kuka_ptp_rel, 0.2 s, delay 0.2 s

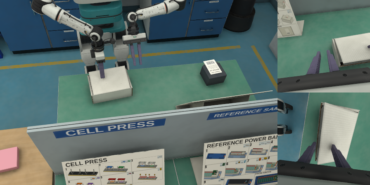R joints 108 15 -121 90 101 -62 -23, 512 -64 114, 15 0 -99, 99 3 15, 60. L joints 86 43 -95 124 43 -82 87, 521 149 159, 64 2 -77, 3 -100 0, 24. Torso joints 397. Base. Camera 1522 -98 1272, -57 15 -81, 21 98 3

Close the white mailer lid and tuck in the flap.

R: PTP_REL {A1 -3.34, A2 -2.81, A3 1.35, A4 -8.99, A5 4.13, A6 -5.67, A7 -5.84}
R: GRIP(59.9)
L: PTP_REL {A1 -0.01, A2 0.05, A3 -0.01, A4 0.00, A5 -0.01, A6 0.06, A7 -0.02}
